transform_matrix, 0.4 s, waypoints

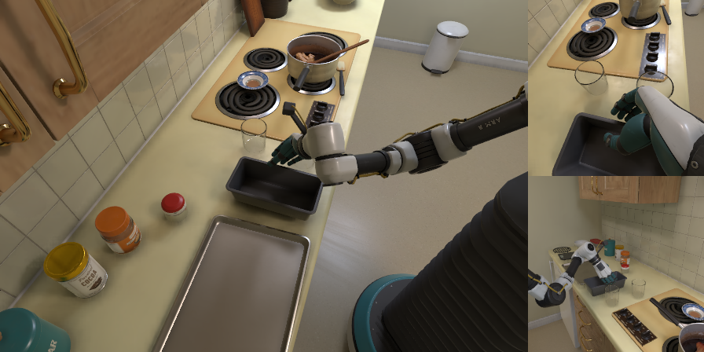R 460 -522 103, 60 -28 -75, -69 -65 -31, 34, tips 15 22 124, 21 71 126, 4 71 125, -12 72 122, -27 74 109. Camera 737 -9 752, -27 -56 -78, -90 43 0
matrix: 0.403 -0.690 0.601 0.460 -0.704 -0.653 -0.279 -0.522 0.586 -0.311 -0.749 0.103; gripper: 0.034; thumb: 0.015 0.022 0.124; index: 0.021 0.071 0.126; middle: 0.004 0.071 0.125; ring: -0.012 0.072 0.122; little: -0.027 0.074 0.109

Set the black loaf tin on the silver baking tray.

matrix: 0.403 -0.690 0.601 0.461 -0.704 -0.653 -0.278 -0.522 0.585 -0.311 -0.749 0.057; thumb: 0.015 0.022 0.125; little: -0.027 0.074 0.110
